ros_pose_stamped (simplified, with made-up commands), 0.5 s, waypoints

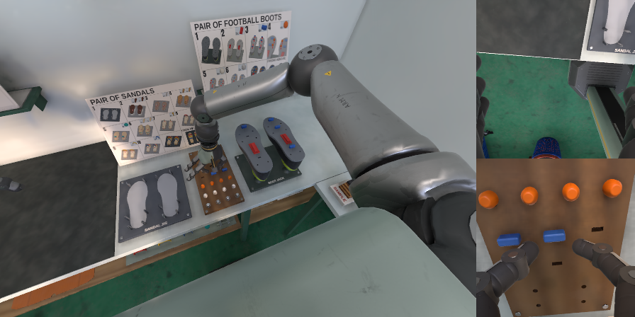R 544 -73 40, 1 4 -100, 1 100 4, 31, tips 0 -25 145, 23 103 129, 0 23 146, -23 103 129. L 453 425 333, 0 0 -100, 0 -100 0, 126, tips 0 76 145, 23 -74 147, 0 -74 147, -23 -74 147. Base. Head -21 53. Camera 124 -25 660, 56 -22 -80, -36 -93 0
right_pose: {position: {x: 0.5436, y: -0.0725, z: 0.0402}, orientation: {x: 0.005, y: 1.000, z: 0.018, w: 0.003}}
right_gripper: {position: 0.0310}
right_thumb: {thumb_x: 0.0000, thumb_y: -0.0253, thumb_z: 0.1451}
right_index: {index_x: 0.0230, index_y: 0.1025, index_z: 0.1290}
right_middle: {middle_x: 0.0000, middle_y: 0.0235, middle_z: 0.1464}
right_ring: {ring_x: -0.0230, ring_y: 0.1030, ring_z: 0.1286}
left_pose: {position: {x: 0.4531, y: 0.4253, z: 0.3325}, orientation: {x: 1.000, y: -0.001, z: -0.001, w: 0.001}}
left_gripper: {position: 0.1261}
left_thumb: {thumb_x: 0.0000, thumb_y: 0.0757, thumb_z: 0.1449}
left_index: {index_x: 0.0230, index_y: -0.0741, index_z: 0.1465}
left_middle: {middle_x: 0.0000, middle_y: -0.0741, middle_z: 0.1465}
left_ring: {ring_x: -0.0230, ring_y: -0.0741, ring_z: 0.1465}
base: {forward: 0.0000, left: 0.0000, turn_left: 0.000}
head: {pan: -0.367, tilt: 0.926}

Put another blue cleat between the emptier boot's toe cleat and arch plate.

right_pose: {position: {x: 0.5433, y: -0.0728, z: 0.0195}, orientation: {x: 0.004, y: 1.000, z: 0.019, w: 0.003}}
right_gripper: {position: 0.0315}
right_thumb: {thumb_x: 0.0000, thumb_y: -0.0259, thumb_z: 0.1456}
right_index: {index_x: 0.0230, index_y: 0.1026, index_z: 0.1289}
right_middle: {middle_x: 0.0000, middle_y: 0.0233, middle_z: 0.1462}
right_ring: {ring_x: -0.0230, ring_y: 0.1035, ring_z: 0.1280}
left_pose: {position: {x: 0.4534, y: 0.4249, z: 0.3324}, orientation: {x: 1.000, y: 0.000, z: -0.002, w: 0.000}}
base: {forward: 0.0002, left: 0.0001, turn_left: 0.000}
